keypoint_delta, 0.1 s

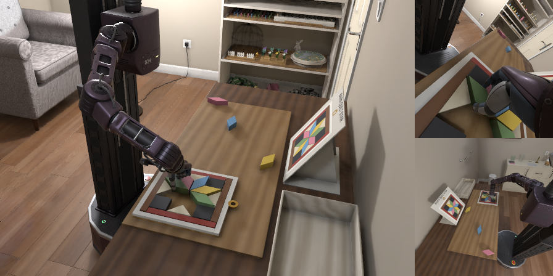R -75 778 945, 0 100 0, 28 0 96, 22, tips 11 14 104, 12 62 105, 5 37 58, -8 35 51, -18 34 46. Base. Camera 824, 2 54 84, 100 -3 0

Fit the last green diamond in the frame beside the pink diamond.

R500502500503499514495499485t500502500i500499500m500500500r500500500l500500500 B500500500
